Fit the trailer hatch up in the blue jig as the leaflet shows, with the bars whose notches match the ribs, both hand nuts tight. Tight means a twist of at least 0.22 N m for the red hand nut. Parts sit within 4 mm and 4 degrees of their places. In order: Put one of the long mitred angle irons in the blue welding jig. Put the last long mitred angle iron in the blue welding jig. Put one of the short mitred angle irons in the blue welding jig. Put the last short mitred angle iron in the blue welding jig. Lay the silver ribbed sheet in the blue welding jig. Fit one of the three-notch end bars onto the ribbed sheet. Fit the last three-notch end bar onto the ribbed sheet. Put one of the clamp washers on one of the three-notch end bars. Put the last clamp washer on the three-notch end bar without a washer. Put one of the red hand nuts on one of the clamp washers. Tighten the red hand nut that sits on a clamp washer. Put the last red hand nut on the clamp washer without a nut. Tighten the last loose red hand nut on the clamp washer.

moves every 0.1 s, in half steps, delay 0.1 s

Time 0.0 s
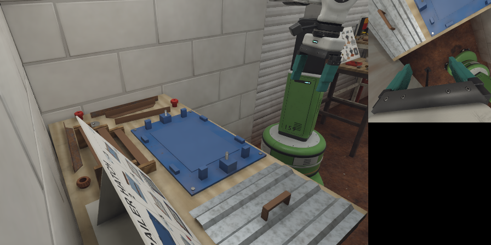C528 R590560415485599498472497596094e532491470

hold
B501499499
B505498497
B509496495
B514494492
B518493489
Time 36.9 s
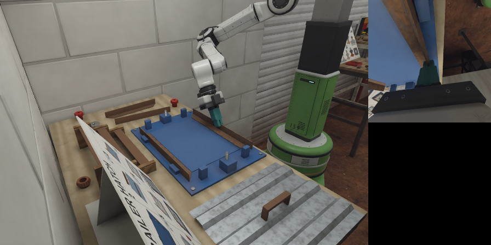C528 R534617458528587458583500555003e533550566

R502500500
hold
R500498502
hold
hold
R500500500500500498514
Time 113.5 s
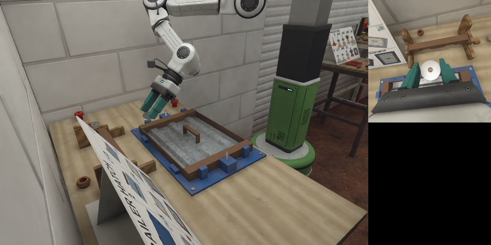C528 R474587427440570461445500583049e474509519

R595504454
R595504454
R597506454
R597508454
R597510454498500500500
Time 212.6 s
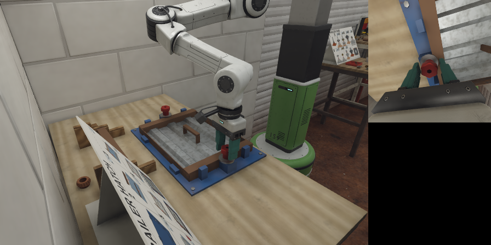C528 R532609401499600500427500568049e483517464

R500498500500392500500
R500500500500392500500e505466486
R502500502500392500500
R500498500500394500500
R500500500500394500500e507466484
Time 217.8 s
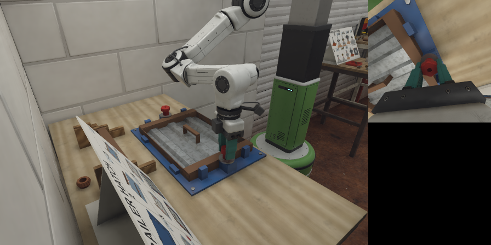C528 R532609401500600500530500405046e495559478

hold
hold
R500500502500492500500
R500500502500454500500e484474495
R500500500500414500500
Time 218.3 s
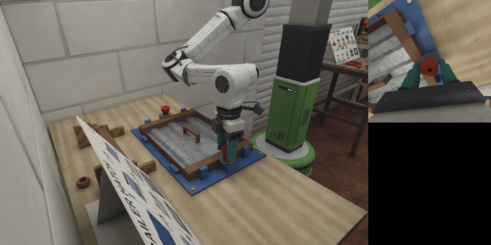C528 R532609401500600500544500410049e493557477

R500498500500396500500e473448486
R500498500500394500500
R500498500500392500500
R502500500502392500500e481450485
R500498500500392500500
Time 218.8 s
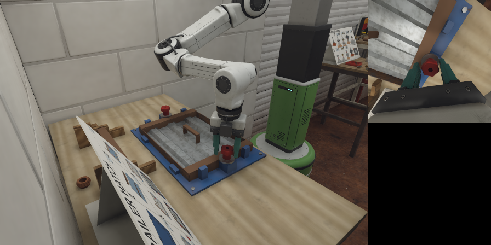C528 R532609401500600500599500487049e487544473

R500498500500392500500
R500500502500392500500e487454485
R500500502502392500500
R500498500500392500500
R500498500500394500500e495458484
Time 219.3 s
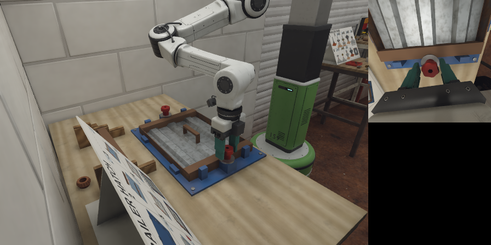C528 R532609401499600500564500577049e484532470

R500500500500394500500
R500498500500392500500
R500498500500392500500e499460484
R500498500500392500500
R500500500500392500500
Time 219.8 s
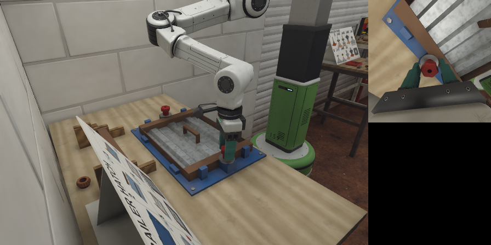C528 R532609401499600500469500595049e483521465

R500500500500392500500
R500498500500392500500e503462484
R500498500502392500500
R500498500500392500500
R502500500500394500500e507468484
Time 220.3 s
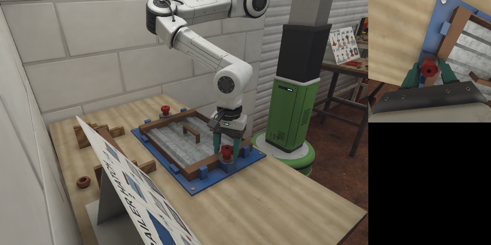C528 R532609401500600499401500515049e484513462

R500498500500394500500
R500500500500392500500
R500500500500392500500
R502498500500400500500e509466485
R500498500500436500500
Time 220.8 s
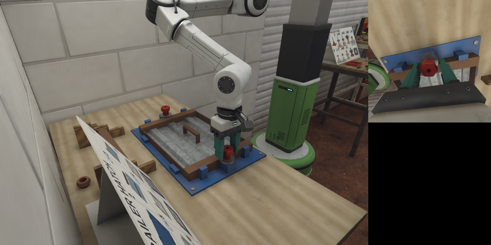C528 R532609401500600499426499433049e486504457

hold
hold
R500500500500500500460
R500500500500500500460
R500500502500500500460
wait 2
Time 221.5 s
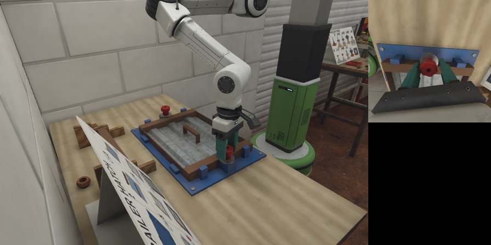C528 R532609401500600500433500426037e486503457

R502498500500500500460
hold
hold
R500498498500508500500
R500498498500544500500
R498498498500582500500
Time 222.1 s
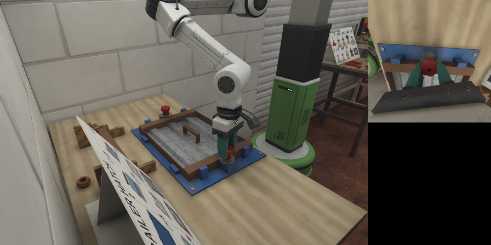C528 R532609401500600500429500430035e486504458

R498498498500600500500
R498498496500604500500e493526512
R498498496500606500500
R498498496500606500500
R496498496500606500500e495530514
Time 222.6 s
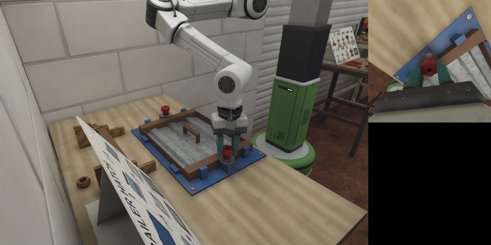C528 R532609401500600500401500514035e484513461

R496498496500606500500
R496498496500606500500
R494498496500606500500e497530514
R494498498500604500500
R494498498500604502500
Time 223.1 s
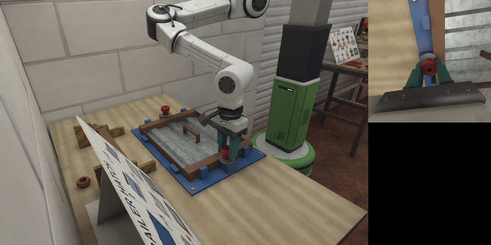C528 R533609401500600500455500589035e483521465

R494498498500606502500e499536516
R494498498500606502500
R494498500500606502500e501534516
R494498500500606502500
R494498502500606502500
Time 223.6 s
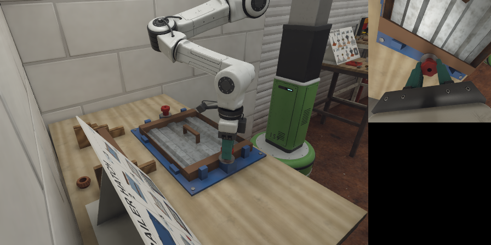C528 R533609401500600500548500588035e484531469

R494498502500606502500e505538516
R494498502500606502500
R494498502500606500500e509538515
R496498502500606500500
R496498504500606500500
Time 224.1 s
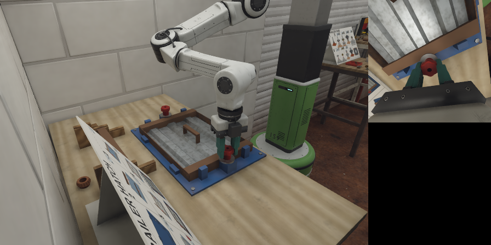C528 R532609400500600500600500510035e487542473

R496498504500606500500e515544515
R498498504500602500500
R498498502500584500500
R498498502500564500500
R498498502500556500500e512520507
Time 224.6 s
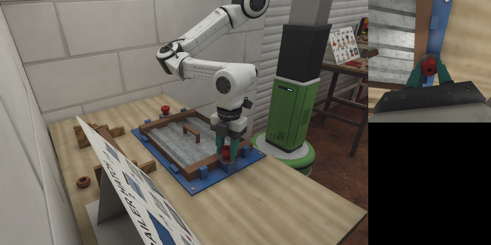C528 R532609401500600500572500431035e491553476

R498498502500554500500
R498498502500556500500
R500498502500552500500
R500498502500534500500
hold
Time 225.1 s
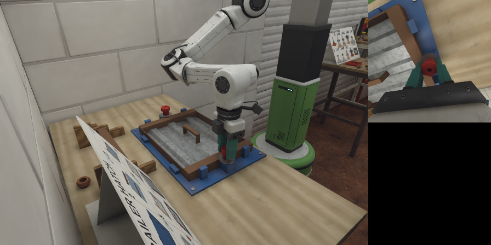C528 R532609401500600500535500406035e494559478

hold
R500498500500506500515
hold
hold
hold
hold
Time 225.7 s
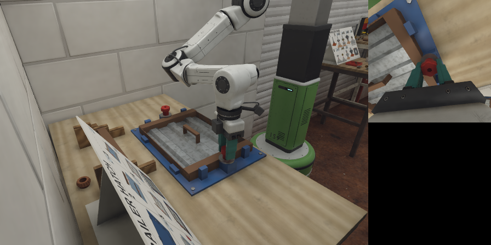C528 R532609401500600500532500405044e494559478

hold
R500500502
hold
hold
hold
R500490500e494490496
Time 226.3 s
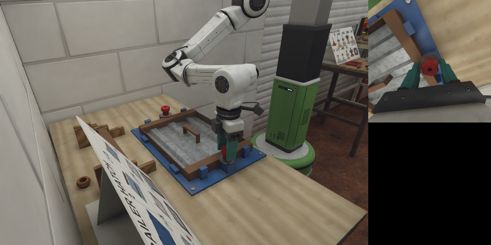C528 R532609401500600500531500405050e494559478

R500476500e489482491
R500456500e477458487
R502440502500500500540e469440484
R502424506500500500540e461420486
R505414512500500498540e459406486
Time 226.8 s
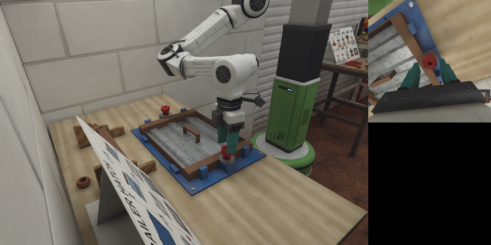C528 R532599401500600500531500405050e488547475

R507410518502500500540e465406488
R507414520502500500540e476426493
R505434514e482438497
R502458508e486444497
R502480504e492464498
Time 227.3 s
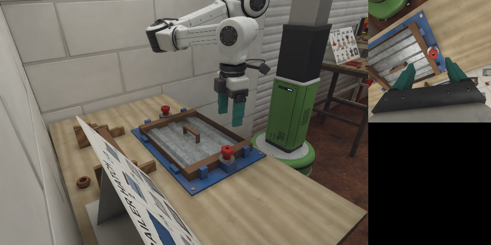C528 R533578405500600500531500405085e481526473

Re496488502
hold
hold
hold
hold
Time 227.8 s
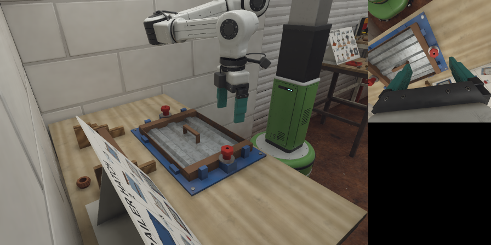C528 R533577405500600500531500405094e481525473

hold
hold
hold
hold
hold
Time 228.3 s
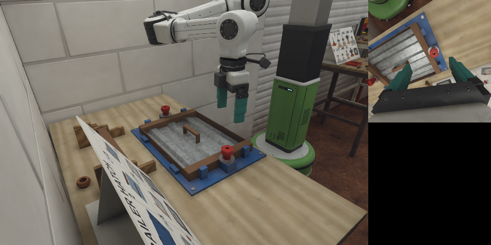C528 R533577405500600500531500405094e481525473

done
